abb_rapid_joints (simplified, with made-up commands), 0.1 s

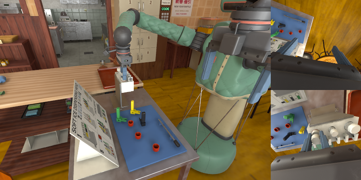R joints 112 36 -107 105 -74 82 -109, 750 -98 197, 1 -1 -100, -10 -99 1, 25. L joints 135 61 -115 108 114 -98 43, 673 390 366, 0 0 -100, 0 100 0, 110. Torso joints 446. Base. Camera 993 564 519, -37 -78 -50, -91 42 1
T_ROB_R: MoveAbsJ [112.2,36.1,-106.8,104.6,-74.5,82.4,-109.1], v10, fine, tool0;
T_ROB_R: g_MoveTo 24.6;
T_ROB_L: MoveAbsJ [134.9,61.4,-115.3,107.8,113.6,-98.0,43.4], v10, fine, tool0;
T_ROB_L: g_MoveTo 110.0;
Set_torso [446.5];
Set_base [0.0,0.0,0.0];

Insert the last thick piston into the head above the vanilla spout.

T_ROB_R: MoveAbsJ [112.2,36.2,-106.6,104.9,-74.5,82.6,-108.9], v20, fine, tool0;
T_ROB_R: g_MoveTo 39.6;
T_ROB_L: MoveAbsJ [135.1,61.4,-115.2,107.9,113.7,-98.1,43.5], v20, fine, tool0;
Set_torso [445.6];
Set_base [0.1,0.1,0.0];
